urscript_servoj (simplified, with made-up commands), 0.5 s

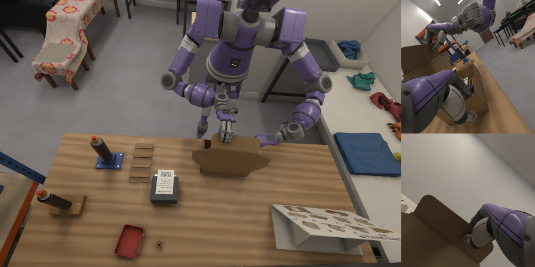R joints 42 31 -62 117 -61 -64 81, 520 -54 265, 90 -1 -44, 44 7 90, 0, tips 14 41 123, 19 54 125, 5 53 125, -13 52 122. L joints 60 52 -66 89 115 -46 -75, 443 131 88, 5 -27 -96, -15 95 -28, 40, tips 15 -19 124, 21 -75 125, 4 -75 126, -12 -75 122. Torso joints 494. Base. Camera 924 -243 937, -53 9 -84, -3 99 12
right: servoj([0.7416, 0.5452, -1.0823, 2.0334, -1.0613, -1.1084, 1.4212])
right: rq_move(255)
right: set_thumb([0.014, 0.041, 0.123])
right: set_index([0.019, 0.054, 0.125])
right: set_middle([0.005, 0.053, 0.125])
right: set_ring([-0.013, 0.052, 0.122])
left: servoj([1.0477, 0.9052, -1.1568, 1.5541, 2.0077, -0.7954, -1.3025])
left: rq_move(148)
left: set_thumb([0.015, -0.019, 0.124])
left: set_index([0.021, -0.075, 0.125])
left: set_middle([0.004, -0.075, 0.126])
left: set_ring([-0.012, -0.075, 0.122])
set_torso([0.494])
set_base([0.000, 0.000, 0.0000])

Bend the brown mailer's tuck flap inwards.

right: servoj([0.6827, 0.4857, -1.1765, 1.7129, -1.6466, -1.1968, 1.8977])
right: set_thumb([0.015, 0.050, 0.120])
right: set_index([0.020, 0.049, 0.123])
right: set_middle([0.005, 0.050, 0.124])
right: set_ring([-0.013, 0.050, 0.121])
left: servoj([1.0534, 0.8963, -1.1693, 1.5433, 1.9904, -0.7957, -1.2898])
left: rq_move(144)
left: set_thumb([0.015, -0.019, 0.125])
left: set_index([0.021, -0.074, 0.126])
left: set_middle([0.003, -0.078, 0.127])
